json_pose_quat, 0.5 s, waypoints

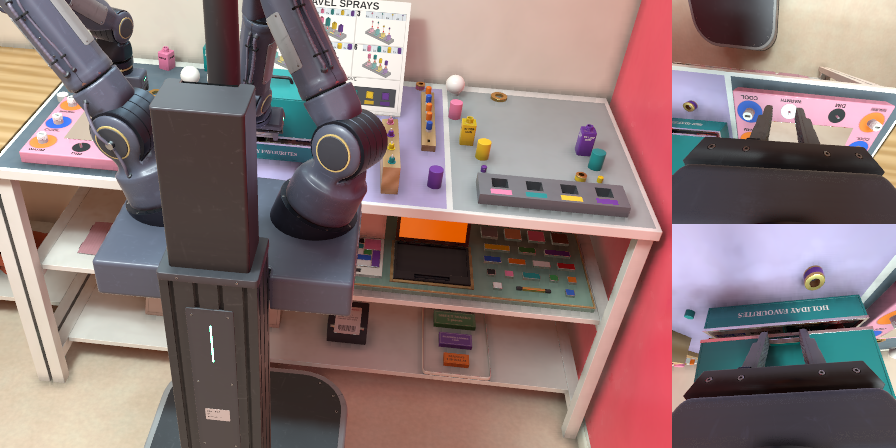R 413 17 863, 64 0 -77, 1 100 0, 44. L 311 309 927, 0 0 -100, -1 100 0, 32. Base. Camera -1074 -245 1749, 79 4 -61, 9 -100 5
{"right": {"position": [0.413, 0.017, 0.863], "rotation": [0.337, 0.004, 0.941, -0.001], "gripper": 0.044}, "left": {"position": [0.311, 0.309, 0.927], "rotation": [0.000, -0.003, 1.000, -0.001], "gripper": 0.032}, "base": [0.000, 0.000, 0.000]}

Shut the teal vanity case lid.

{"right": {"position": [0.413, 0.019, 0.856], "rotation": [0.336, 0.002, 0.942, 0.004], "gripper": 0.036}}
